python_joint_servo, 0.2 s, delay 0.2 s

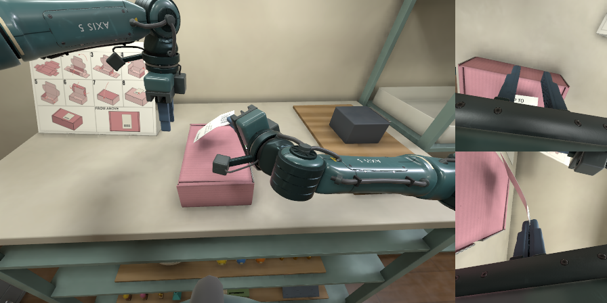R joints 73 41 -79 135 1 -75 -30, 492 -52 1019, 94 32 -13, 1 34 94, 0. L joints 115 17 -105 70 -69 96 -42, 533 103 1004, 0 11 -99, 100 -4 0, 34. Torso joints 297. Base. Camera 115 -7 1237, 78 -7 -63, -8 -100 0
right.servo_j([1.277, 0.708, -1.383, 2.353, 0.011, -1.312, -0.517])
right.gripper.move(0.000)
left.servo_j([2.002, 0.290, -1.832, 1.215, -1.210, 1.681, -0.741])
left.gripper.move(0.034)
torso.move(0.297)
base.move(0.000, 0.000, 0.000)

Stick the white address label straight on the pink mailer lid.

right.servo_j([1.321, 0.669, -1.460, 2.327, -0.041, -1.301, -0.660])
